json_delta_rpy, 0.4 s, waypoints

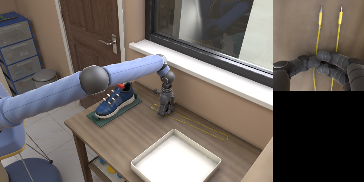R 971 -351 3, 1 -1 -100, 89 46 0, 0, tips 0 -8 159, 15 5 161, -15 5 161. Base. Camera 374 -1256 961, 33 74 -59, 91 -42 -2

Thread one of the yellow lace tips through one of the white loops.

{"arm": {"position": {"x": 0.3, "y": 0.0, "z": -2.1}, "thumb": {"thumb_x": 0.0, "thumb_y": 7.0, "thumb_z": -5.1}, "index": {"index_x": 0.0, "index_y": -6.0, "index_z": -4.0}, "middle": {"middle_x": 0.0, "middle_y": -8.0, "middle_z": -4.0}}, "base": {"forward": 0.1, "left": 0.0, "turn_left": 0.0}}
